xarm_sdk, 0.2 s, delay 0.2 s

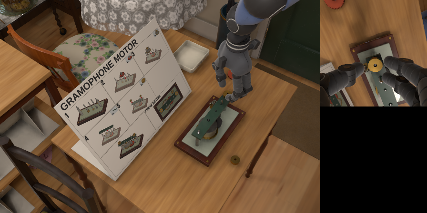R 643 -131 135, 0 -1 -100, -96 29 0, 31, tips 0 -28 176, 15 26 178, -15 26 178. Base. Camera 361 431 882, 42 -40 -81, -73 -69 -4
arm.set_servo_cartesian([643.2, -131.1, 134.9, -179.9, -0.5, -106.6])
arm.set_gripper_position(173)
arm.move_thumb(0.0, -27.5, 176.4)
arm.move_index(15.2, 26.2, 177.9)
arm.move_middle(-15.2, 25.6, 178.1)
base.move(0.0, 0.0, 0.0)

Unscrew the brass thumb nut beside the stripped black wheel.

arm.set_servo_cartesian([643.1, -130.4, 116.9, -179.6, -0.3, -106.8])
arm.move_thumb(0.0, -27.8, 176.5)
arm.move_index(15.2, 26.5, 178.1)
arm.move_middle(-15.2, 26.0, 178.2)
base.move(-0.1, 0.1, 0.0)
